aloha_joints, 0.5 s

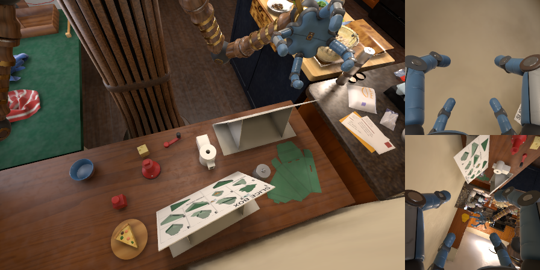R joints 53 39 -19 116 105 -115 -101, 551 -313 557, 18 87 -46, -88 35 32, 124, tips 0 -72 179, 72 0 179, 0 72 179, -72 0 179. L joints -70 -23 125 132 106 -65 55, 518 457 616, 84 -51 19, -53 -85 4, 125, tips 0 73 179, 72 0 179, 0 -72 179, -72 0 179. Torso joints 507. Base. Camera 796 88 927, -44 16 -88, 29 96 3
[-1.230, -0.400, 2.176, 2.310, 1.851, -1.128, 0.952, 0.64, 0.000, 0.073, 0.179, 0.072, 0.000, 0.179, 0.000, -0.072, 0.179, -0.072, 0.000, 0.179, 0.923, 0.681, -0.331, 2.033, 1.824, -2.009, -1.759, 0.64, 0.000, -0.072, 0.179, 0.072, 0.000, 0.179, 0.000, 0.072, 0.179, -0.072, 0.000, 0.179, 0.507, 0.000, 0.000, 0.000]

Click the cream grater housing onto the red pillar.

[-1.229, -0.400, 2.177, 2.310, 1.852, -1.129, 0.951, 0.64, 0.000, 0.073, 0.179, 0.072, 0.000, 0.179, 0.000, -0.072, 0.179, -0.072, 0.000, 0.179, 1.130, 0.765, -0.616, 2.113, 1.915, -2.006, -1.774, 0.57, 0.000, -0.066, 0.179, 0.067, 0.000, 0.179, 0.000, 0.067, 0.179, -0.067, 0.000, 0.179, 0.507, 0.000, 0.000, 0.000]
